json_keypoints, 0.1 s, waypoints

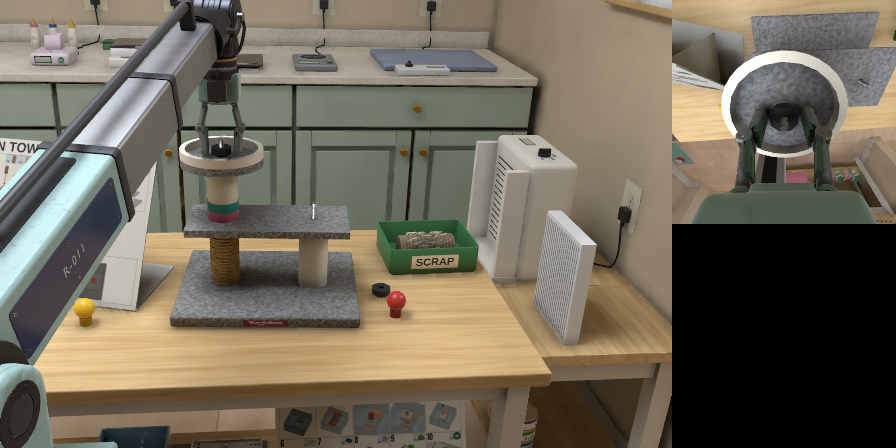R 800 -208 1017, 0 0 -100, -5 -100 0, 45. Base. Camera -460 -279 1405, 91 -10 -39, -10 -99 3
{"arm": {"points": [800.1, -207.9, 1137.2, 801.4, -175.2, 1017.2, 798.1, -240.6, 1017.2]}, "base": [0.0, 0.0, 0.000]}

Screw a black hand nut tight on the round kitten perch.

{"arm": {"points": [800.1, -207.8, 1137.7, 786.3, -178.1, 1017.7, 813.2, -237.8, 1017.7]}, "base": [0.0, 0.5, 0.000]}
